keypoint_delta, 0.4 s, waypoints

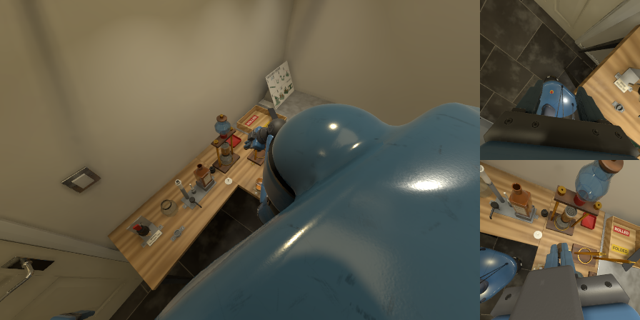R 37 574 532, -46 80 39, 20 -33 92, 9. L -489 704 -115, -13 99 4, 10 -3 99, 64. Base. Camera 914, 0 79 61, 100 0 0

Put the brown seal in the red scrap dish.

R560491598491493499486499484 L500500500500500500500500500 B500500500
